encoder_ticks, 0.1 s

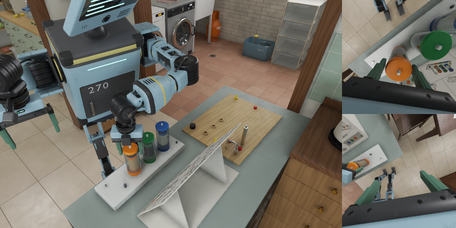R joints 131 65 -83 113 -70 111 -127, 391 -331 1184, 0 0 -100, 0 -100 0, 110. L joints 110 3 -95 89 92 -85 -127, 426 -66 978, 0 0 -100, 55 84 0, 68. Torso joints 466. Base. Camera 1023 -263 1650, -65 42 -63, 56 83 -2
3541,2783,1104,3334,1257,3307,599,110,3304,2078,966,3060,3093,1080,601,68,466,0,0,2048

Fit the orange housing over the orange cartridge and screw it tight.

3544,2784,1105,3334,1258,3309,599,110,3314,2078,959,3063,3100,1088,906,68,465,0,0,2048
